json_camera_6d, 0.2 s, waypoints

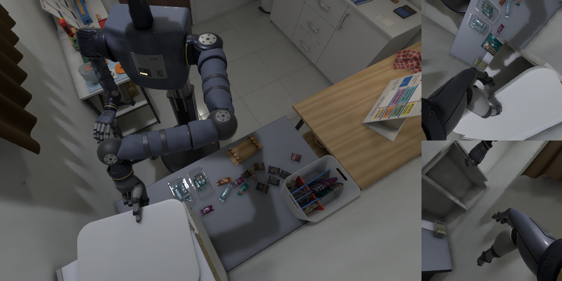R -486 -9 1049, -5 97 24, 2 25 -97, 96, tips 15 -12 123, 21 106 124, 4 106 125, -13 107 122, -28 104 102. L -213 226 667, 20 98 -7, 5 -8 -100, 49, tips 15 -12 125, 23 -76 125, 6 -76 125, -9 -41 65, -21 -39 58. Base. Camera 1274, -3 -41 -91
{"right": {"position": [-0.486, -0.009, 1.049], "rotation": [0.999, 0.042, 0.029, 0.018, 0.246, -0.969], "gripper": 0.096, "thumb": [0.015, -0.012, 0.123], "index": [0.021, 0.106, 0.124], "middle": [0.004, 0.106, 0.125], "ring": [-0.013, 0.107, 0.122], "little": [-0.028, 0.104, 0.102]}, "left": {"position": [-0.213, 0.226, 0.667], "rotation": [0.979, -0.196, 0.063, 0.047, -0.085, -0.995], "gripper": 0.049, "thumb": [0.015, -0.012, 0.125], "index": [0.023, -0.076, 0.125], "middle": [0.006, -0.076, 0.125], "ring": [-0.009, -0.041, 0.065], "little": [-0.021, -0.039, 0.058]}, "base": [0.000, 0.000, 0.000]}

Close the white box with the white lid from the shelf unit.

{"right": {"position": [-0.486, -0.009, 1.049], "rotation": [0.999, 0.038, 0.022, 0.012, 0.242, -0.970], "gripper": 0.096, "thumb": [0.015, -0.012, 0.123], "index": [0.021, 0.106, 0.124], "middle": [0.004, 0.106, 0.125], "ring": [-0.013, 0.107, 0.122], "little": [-0.028, 0.104, 0.102]}, "left": {"position": [-0.211, 0.228, 0.661], "rotation": [0.989, -0.141, 0.035, 0.007, -0.196, -0.981], "gripper": 0.004, "thumb": [0.017, -0.045, 0.117], "index": [0.022, -0.062, 0.122], "middle": [0.005, -0.064, 0.121], "ring": [-0.010, -0.041, 0.062], "little": [-0.020, -0.039, 0.055]}, "base": [0.000, 0.000, 0.000]}
